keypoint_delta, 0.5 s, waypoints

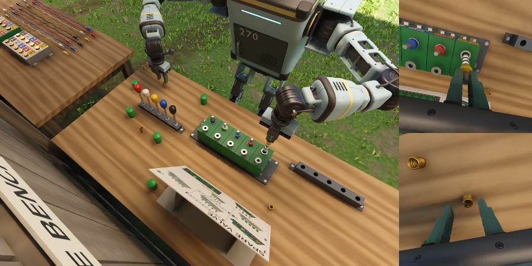R -228 852 871, 1 100 0, 80 0 -60, 40. L 242 696 399, 0 100 0, 80 0 -60, 10. Base. Camera 904, -3 85 52, 100 3 0

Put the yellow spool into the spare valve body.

R500499500500501500500501500 L500520501492500505508500494 B500500500
